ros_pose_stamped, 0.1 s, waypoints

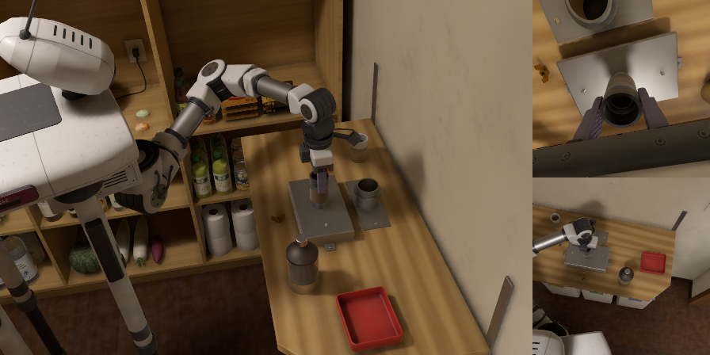R 646 -172 115, 0 0 -100, -31 -95 0, 47. Base. Camera 143 -1059 1007, 29 70 -65, 89 -44 -8
pose: {position: {x: 0.6460, y: -0.1721, z: 0.1151}, orientation: {x: 0.987, y: -0.159, z: -0.001, w: 0.001}}
gripper: {position: 0.0470}
base: {forward: 0.0000, left: 0.0000, turn_left: 0.000}

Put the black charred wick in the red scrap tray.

pose: {position: {x: 0.6460, y: -0.1721, z: 0.1751}, orientation: {x: 0.988, y: -0.157, z: 0.002, w: 0.003}}
gripper: {position: 0.0376}
base: {forward: 0.0006, left: 0.0002, turn_left: 0.000}
